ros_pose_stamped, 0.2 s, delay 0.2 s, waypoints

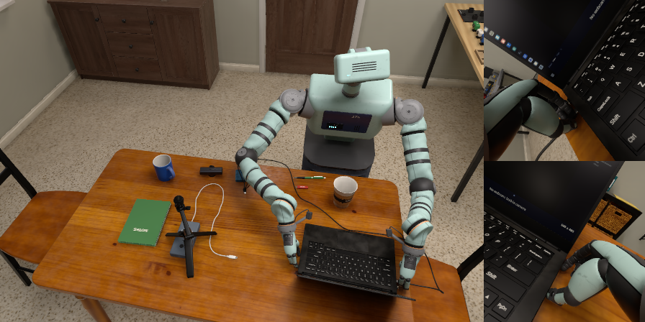R 695 -130 13, 2 34 -94, 100 -5 0, 21, tips 12 16 104, 12 63 105, 5 37 62. L 714 217 13, 1 9 -100, -99 14 1, 6, tips 12 -30 104, 17 -49 105, 3 -48 106. Base. Camera 1382 -144 1151, -70 -17 -69, -20 98 -4
right_pose: {position: {x: 0.6945, y: -0.1303, z: 0.0128}, orientation: {x: -0.712, y: -0.680, z: -0.127, w: 0.119}}
right_gripper: {position: 0.0213}
right_thumb: {thumb_x: 0.0121, thumb_y: 0.0159, thumb_z: 0.1045}
right_index: {index_x: 0.0121, index_y: 0.0629, index_z: 0.1053}
right_middle: {middle_x: 0.0053, middle_y: 0.0366, middle_z: 0.0622}
left_pose: {position: {x: 0.7142, y: 0.2168, z: 0.0131}, orientation: {x: -0.656, y: 0.753, z: 0.033, w: 0.032}}
left_gripper: {position: 0.0064}
left_thumb: {thumb_x: 0.0118, thumb_y: -0.0296, thumb_z: 0.1041}
left_index: {index_x: 0.0171, index_y: -0.0491, index_z: 0.1054}
left_middle: {middle_x: 0.0029, middle_y: -0.0481, middle_z: 0.1058}
base: {forward: 0.0000, left: 0.0000, turn_left: 0.000}

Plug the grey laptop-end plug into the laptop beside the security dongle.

right_pose: {position: {x: 0.6957, y: -0.1260, z: 0.0128}, orientation: {x: -0.713, y: -0.679, z: -0.128, w: 0.119}}
right_gripper: {position: 0.0207}
right_thumb: {thumb_x: 0.0144, thumb_y: 0.0159, thumb_z: 0.1047}
right_index: {index_x: 0.0120, index_y: 0.0626, index_z: 0.1053}
right_middle: {middle_x: 0.0052, middle_y: 0.0367, middle_z: 0.0620}
left_pose: {position: {x: 0.7134, y: 0.2105, z: 0.0131}, orientation: {x: -0.656, y: 0.754, z: 0.032, w: 0.032}}
left_gripper: {position: 0.0000}
left_thumb: {thumb_x: 0.0135, thumb_y: -0.0483, thumb_z: 0.0964}
left_index: {index_x: 0.0172, index_y: -0.0381, index_z: 0.1015}
left_middle: {middle_x: 0.0040, middle_y: -0.0388, middle_z: 0.1018}
base: {forward: 0.0000, left: 0.0009, turn_left: 0.000}
